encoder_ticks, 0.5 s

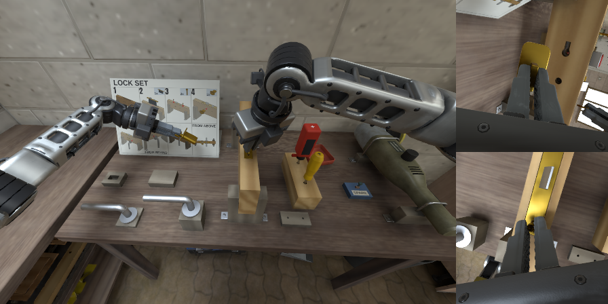R joints 84 29 -77 111 -107 90 52, 443 -42 1054, 30 15 -94, 46 -89 0, 8. L joints 55 38 -45 58 -64 76 2, 575 191 986, 14 -86 -48, -6 -50 87, 7. Torso joints 464. Base. Head 2 44. Camera 122 3 1341, 72 2 -69, 3 -100 0
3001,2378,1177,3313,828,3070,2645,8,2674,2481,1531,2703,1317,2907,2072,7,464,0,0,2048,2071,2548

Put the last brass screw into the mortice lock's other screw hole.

2989,2380,1168,3315,813,3060,2645,0,2674,2481,1531,2703,1318,2907,2072,0,464,0,0,2048,2070,2548
